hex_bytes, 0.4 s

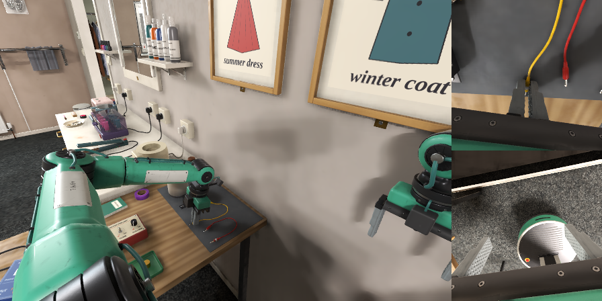R 348 365 300, 0 100 0, 62 0 -79, 110. L -115 616 635, -15 99 -8, 50 1 -87, 6. Camera 632, 0 45 89, 100 0 0

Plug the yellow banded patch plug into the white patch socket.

7FC7FE7FF8008008010008027FC805800800801BDE
